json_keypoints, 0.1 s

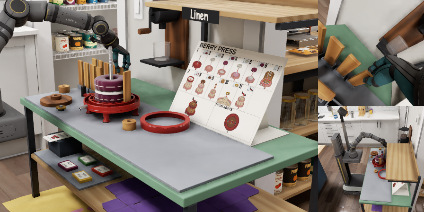R 637 29 128, -4 0 -100, 100 -1 -4, 7, tips 13 28 105, 18 48 106, 3 47 106. Base. Camera -362 -1557 558, 57 76 -30, 80 -60 0
{"arm": {"points": [641.0, 28.8, 247.9, 623.2, 28.7, 128.5, 650.4, 28.5, 127.5], "thumb": [12.8, 28.0, 105.2], "index": [18.3, 48.3, 105.6], "middle": [3.0, 47.4, 106.4]}, "base": [0.0, 0.0, 0.000]}

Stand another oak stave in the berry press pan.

{"arm": {"points": [641.2, 29.5, 259.9, 626.9, 29.4, 140.4, 646.8, 29.2, 139.7], "thumb": [12.8, 30.8, 103.5], "index": [18.2, 44.4, 105.4], "middle": [3.5, 45.8, 104.6]}, "base": [0.0, 0.2, 0.000]}
